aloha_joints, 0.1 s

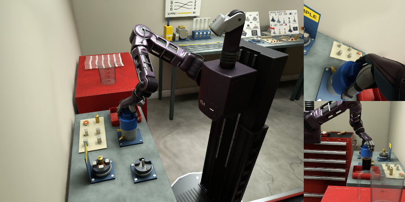R joints 127 35 -133 131 72 -81 135, 435 -163 125, 0 1 -100, 74 -68 -1, 75, tips 12 -5 105, 18 82 105, 3 82 105, -11 77 102, -23 76 91. Torso joints 644. Base. Camera 689 590 703, -38 -76 -53, -90 45 0
[2.224, 0.611, -2.322, 2.289, 1.263, -1.408, 2.355, 0.93, 0.012, -0.005, 0.105, 0.018, 0.082, 0.105, 0.003, 0.082, 0.105, -0.011, 0.077, 0.102, -0.023, 0.076, 0.091, 0.644, 0.000, 0.000, 0.000]

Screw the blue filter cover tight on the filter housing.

[2.270, 0.434, -2.408, 2.166, 1.522, -1.403, 2.615, 0.74, 0.014, 0.038, 0.103, 0.017, 0.053, 0.104, 0.004, 0.067, 0.104, -0.011, 0.071, 0.103, -0.023, 0.076, 0.092, 0.644, 0.000, 0.000, 0.000]
